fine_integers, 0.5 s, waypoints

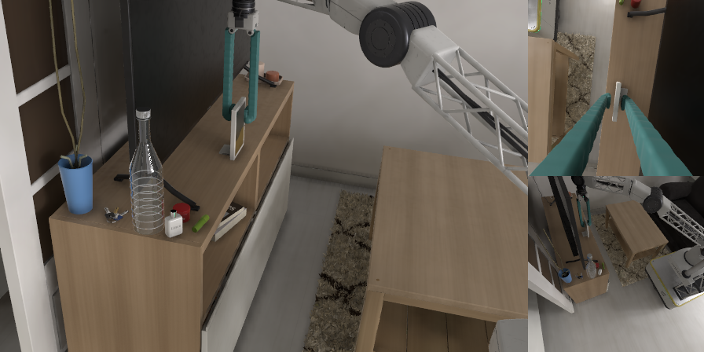R 708 955 131, 0 0 -100, 0 100 0, 34. Camera -869 548 840, 85 17 -49, 23 -97 6
70829,95501,13053,-11,31380,-43,3397

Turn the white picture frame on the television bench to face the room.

69044,95393,17838,-16,31441,-37,8681
